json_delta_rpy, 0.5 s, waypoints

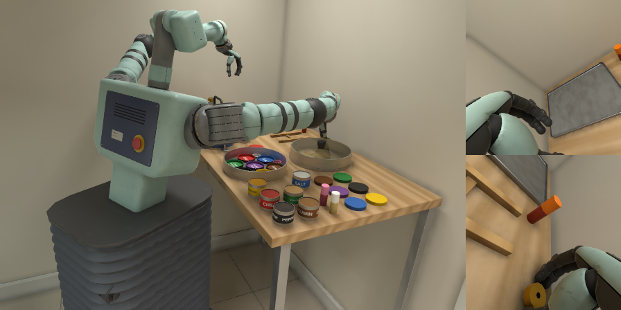R 768 -243 14, 9 -15 -99, 86 52 0, 34, tips 13 17 105, 20 63 105, 6 63 105. L 646 156 246, -1 0 -100, -100 9 1, 34, tips 13 -16 105, 20 -63 105, 6 -62 106. Base. Camera -576 -786 503, 73 56 -38, 62 -79 3

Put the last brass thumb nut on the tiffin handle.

{"right": {"position": {"x": 0.0, "y": -0.2, "z": 0.1}, "grip": 0.25, "thumb": {"thumb_x": 0.0, "thumb_y": 6.5, "thumb_z": 0.0}, "index": {"index_x": 0.0, "index_y": -6.9, "index_z": 0.5}, "middle": {"middle_x": 0.0, "middle_y": -8.0, "middle_z": 0.6}}, "left": {"position": {"x": 0.1, "y": 0.0, "z": -0.1}, "rotation": {"roll": 0.0, "pitch": -0.1, "yaw": 0.0}, "grip": 0.43, "thumb": {"thumb_x": 0.2, "thumb_y": 0.8, "thumb_z": 0.0}, "middle": {"middle_x": 0.0, "middle_y": -0.1, "middle_z": 0.0}}, "base": {"forward": 0.1, "left": 0.0, "turn_left": 0.0}}
